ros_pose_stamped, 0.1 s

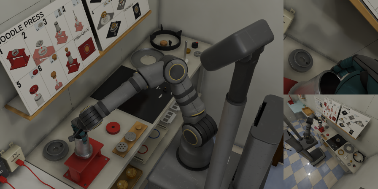R 451 213 208, -1 0 -100, 90 -44 -1, 49, tips 13 7 105, 18 69 106, 3 68 105. Base. Camera -151 801 1186, 36 -63 -69, -87 -49 0
pose: {position: {x: 0.4514, y: 0.2131, z: 0.2080}, orientation: {x: -0.849, y: -0.529, z: 0.004, w: 0.004}}
gripper: {position: 0.0487}
thumb: {thumb_x: 0.0130, thumb_y: 0.0072, thumb_z: 0.1047}
index: {index_x: 0.0177, index_y: 0.0688, index_z: 0.1056}
middle: {middle_x: 0.0030, middle_y: 0.0682, middle_z: 0.1055}
base: {forward: 0.0000, left: 0.0000, turn_left: 0.000}

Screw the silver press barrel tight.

pose: {position: {x: 0.4522, y: 0.2127, z: 0.2075}, orientation: {x: -0.891, y: -0.454, z: 0.003, w: 0.001}}
gripper: {position: 0.0342}
thumb: {thumb_x: 0.0136, thumb_y: 0.0211, thumb_z: 0.1035}
index: {index_x: 0.0174, index_y: 0.0586, index_z: 0.1046}
middle: {middle_x: 0.0040, middle_y: 0.0615, middle_z: 0.1042}
base: {forward: 0.0001, left: 0.0002, turn_left: 0.000}
